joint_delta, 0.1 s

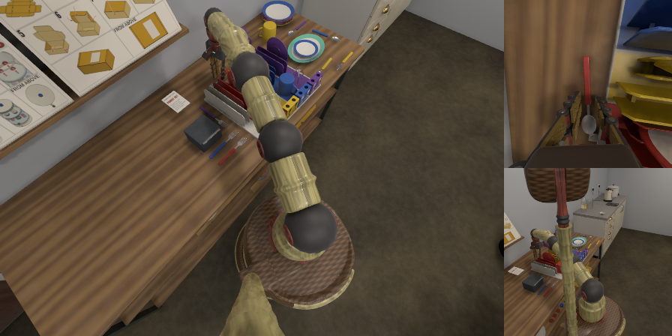R joints 6 71 1 35 4 69 50, 899 -67 37, 7 5 -100, -83 -54 -9, 28. Torso joints 130. Base. Camera 35 165 838, 36 -18 -92, -44 -90 0

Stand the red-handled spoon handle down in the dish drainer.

R499506504499501489500500 B500500500
